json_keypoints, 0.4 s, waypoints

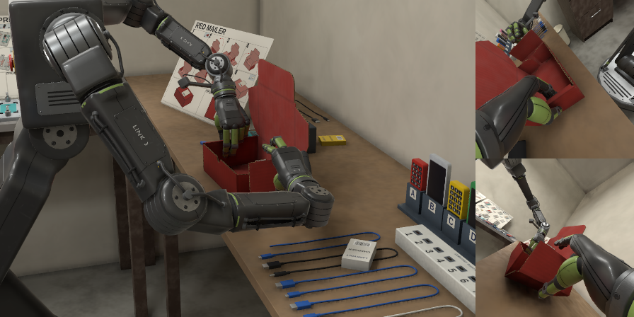R 449 -98 892, 5 86 -51, 1 51 86, 96, tips 15 -12 123, 24 106 124, 6 106 126, -10 40 66, -21 39 60. L 423 185 844, -1 1 -100, -4 100 1, 3, tips 16 -37 123, 23 -56 124, 7 -55 122, -10 -43 56, -22 -42 51. Base. Camera -49 -1480 1471, 27 90 -35, 96 -29 -1
{"right": {"points": [442.9, -201.1, 953.5, 448.2, -128.0, 842.2, 449.1, -68.4, 941.7], "thumb": [15.4, -11.8, 123.2], "index": [23.6, 105.7, 124.3], "middle": [6.0, 106.4, 125.6], "ring": [-9.7, 39.9, 65.9], "little": [-21.0, 38.7, 59.8]}, "left": {"points": [423.3, 184.2, 963.9, 422.1, 196.5, 844.0, 423.1, 173.5, 843.9], "thumb": [16.2, -37.5, 123.1], "index": [22.6, -56.0, 123.5], "middle": [6.7, -55.1, 121.7], "ring": [-9.9, -43.0, 56.1], "little": [-22.0, -41.7, 50.9]}, "base": [0.0, 0.0, 0.000]}

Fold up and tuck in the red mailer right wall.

{"right": {"points": [443.7, -189.5, 946.4, 446.9, -107.0, 841.9, 449.8, -56.4, 946.0], "thumb": [15.5, -11.8, 123.3], "index": [23.9, 105.3, 124.3], "middle": [6.5, 105.7, 125.1], "ring": [-9.8, 39.8, 65.8], "little": [-20.7, 38.7, 59.7]}, "left": {"points": [422.6, 185.2, 959.1, 420.8, 195.7, 839.1, 421.6, 175.7, 839.0], "thumb": [18.5, -72.5, 104.6], "index": [20.8, -43.9, 118.5], "middle": [4.4, -37.1, 109.7], "ring": [-10.0, -43.0, 56.0], "little": [-21.5, -41.3, 51.5]}, "base": [0.0, 0.3, 0.000]}
